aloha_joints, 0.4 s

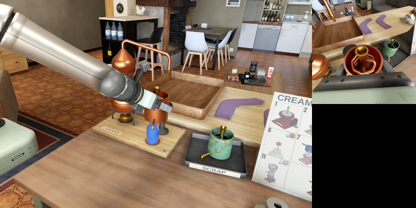R joints 10 38 51 105 56 14 79, 539 409 183, 24 80 -55, 96 -29 0, 83. Torso joints 409. Base. Camera 834 -179 499, -42 80 -43, 88 47 3
[0.180, 0.658, 0.887, 1.827, 0.971, 0.248, 1.385, 0.75, 0.409, 0.000, 0.000, 0.000]

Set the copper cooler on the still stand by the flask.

[-0.155, 0.549, 0.744, 1.782, 1.151, -0.041, 1.583, 0.66, 0.409, 0.000, 0.000, 0.000]
